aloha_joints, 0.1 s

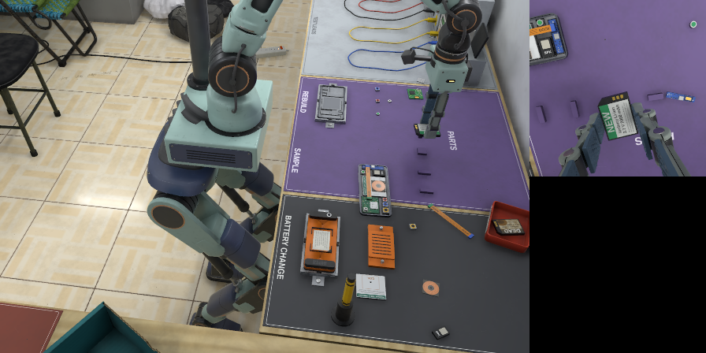R joints -11 20 -9 106 4 54 -7, 489 24 91, 0 0 -100, -12 99 0, 39. Torso joints 249. Base. Camera 246 -943 856, -11 69 -72, 99 15 0
[-0.190, 0.354, -0.164, 1.844, 0.065, 0.949, -0.118, 0.28, 0.249, 0.000, 0.000, 0.000]

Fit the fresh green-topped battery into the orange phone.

[-0.081, 0.281, -0.152, 1.948, 0.047, 0.922, -0.416, 0.22, 0.249, 0.000, 0.000, 0.000]
